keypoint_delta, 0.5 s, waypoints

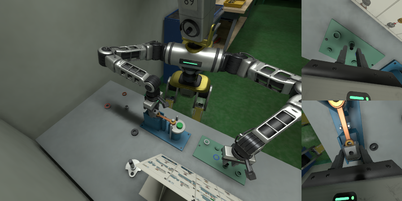R -15 625 469, 0 100 0, -57 0 -82, 46. L 326 702 218, 0 100 1, -97 0 24, 28. Base. Camera 764, -4 75 66, 100 5 0

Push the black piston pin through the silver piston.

R517499489494501492505501508 L500510500527501493473501506 B500500500
